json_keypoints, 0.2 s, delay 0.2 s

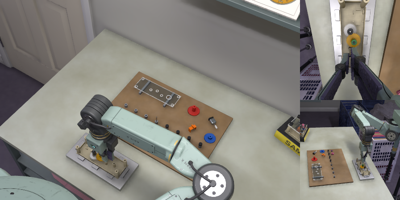R 499 211 79, 0 -1 -100, 99 14 0, 2. Base. Camera 148 -277 1148, 46 40 -80, 66 -75 1
{"arm": {"points": [498.8, 212.6, 198.8, 488.2, 209.5, 78.7, 510.4, 212.7, 78.8]}, "base": [0.0, 0.0, 0.000]}

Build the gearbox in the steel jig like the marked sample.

{"arm": {"points": [498.5, 212.3, 192.1, 489.2, 209.4, 72.1, 509.0, 212.2, 72.2]}, "base": [-0.2, 0.0, 0.000]}
